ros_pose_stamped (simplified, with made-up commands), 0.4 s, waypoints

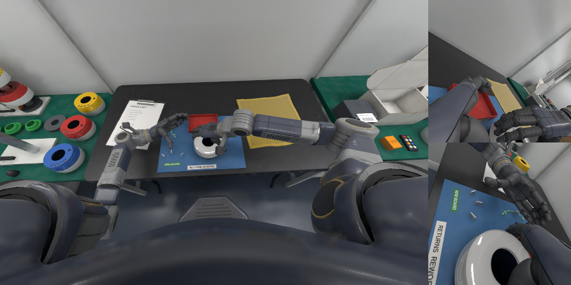R 392 6 803, -1 1 -100, 49 87 0, 96, tips 15 -28 114, 21 122 115, 4 122 116, -13 121 113, -27 110 98. L 438 120 846, -34 -94 -4, -94 34 0, 96, tips 15 36 106, 21 -129 107, 4 -131 108, -13 -131 105, -30 -123 86. Base. Head -3 62. Camera 97 -3 1370, 47 -2 -88, -5 -100 0
right_pose: {position: {x: 0.3922, y: 0.0062, z: 0.8030}, orientation: {x: -0.252, y: -0.968, z: -0.004, w: 0.008}}
right_gripper: {position: 0.0960}
right_thumb: {thumb_x: 0.0151, thumb_y: -0.0282, thumb_z: 0.1135}
right_index: {index_x: 0.0212, index_y: 0.1217, index_z: 0.1146}
right_middle: {middle_x: 0.0039, middle_y: 0.1219, middle_z: 0.1163}
right_ring: {ring_x: -0.0126, ring_y: 0.1211, ring_z: 0.1130}
right_little: {little_x: -0.0274, little_y: 0.1105, little_z: 0.0979}
left_pose: {position: {x: 0.4382, y: 0.1203, z: 0.8459}, orientation: {x: 0.411, y: -0.590, z: 0.399, w: 0.568}}
left_gripper: {position: 0.0960}
left_thumb: {thumb_x: 0.0147, thumb_y: 0.0362, thumb_z: 0.1060}
left_index: {index_x: 0.0212, index_y: -0.1295, index_z: 0.1067}
left_middle: {middle_x: 0.0039, middle_y: -0.1306, middle_z: 0.1082}
left_ring: {ring_x: -0.0127, ring_y: -0.1308, ring_z: 0.1046}
left_little: {little_x: -0.0303, little_y: -0.1225, little_z: 0.0865}
base: {forward: 0.0000, left: 0.0000, turn_left: 0.000}
head: {pan: -0.049, tilt: 1.080}

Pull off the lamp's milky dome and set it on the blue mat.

right_pose: {position: {x: 0.3922, y: 0.0060, z: 0.8020}, orientation: {x: -0.252, y: -0.968, z: -0.003, w: 0.008}}
right_thumb: {thumb_x: 0.0160, thumb_y: -0.0028, thumb_z: 0.1232}
right_index: {index_x: 0.0203, index_y: 0.1022, index_z: 0.1220}
right_middle: {middle_x: 0.0038, middle_y: 0.1103, middle_z: 0.1191}
right_ring: {ring_x: -0.0123, ring_y: 0.1112, ring_z: 0.1179}
right_little: {little_x: -0.0283, little_y: 0.1107, little_z: 0.0972}
left_thumb: {thumb_x: 0.0140, thumb_y: 0.0361, thumb_z: 0.1065}
left_index: {index_x: 0.0211, index_y: -0.1297, index_z: 0.1075}
left_middle: {middle_x: 0.0039, middle_y: -0.1306, middle_z: 0.1081}
left_ring: {ring_x: -0.0126, ring_y: -0.1303, ring_z: 0.1052}
left_little: {little_x: -0.0309, little_y: -0.1246, little_z: 0.0838}
head: {pan: -0.050, tilt: 1.078}
